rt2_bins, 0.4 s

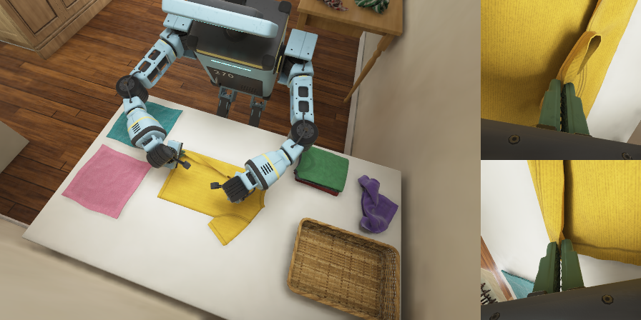R 479 -126 39, -56 1 -83, 83 1 -56, 4. L 551 174 55, -43 -1 -90, -90 1 43, 4. Base. Camera 904 240 969, -46 -10 -88, -30 95 5

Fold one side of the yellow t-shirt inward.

0 130 128 123 128 129 128 252 134 128 112 128 129 128 255 128 128 128
